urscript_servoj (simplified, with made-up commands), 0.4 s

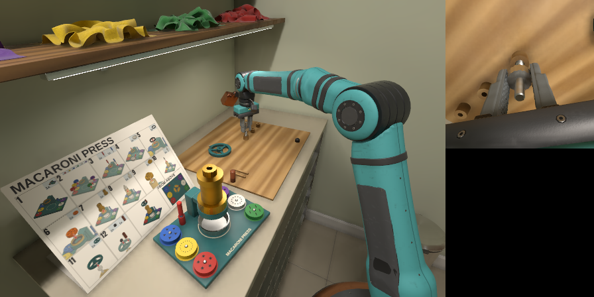R joints 38 22 79 0 79 -5, 700 -505 66, 0 0 -100, 55 83 0, 27. Camera 337 404 559, 41 -75 -52, -89 -46 -4
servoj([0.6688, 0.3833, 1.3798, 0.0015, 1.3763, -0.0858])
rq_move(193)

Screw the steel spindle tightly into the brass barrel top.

servoj([0.6686, 0.3773, 1.3397, 0.0009, 1.4196, -0.0855])
rq_move(254)
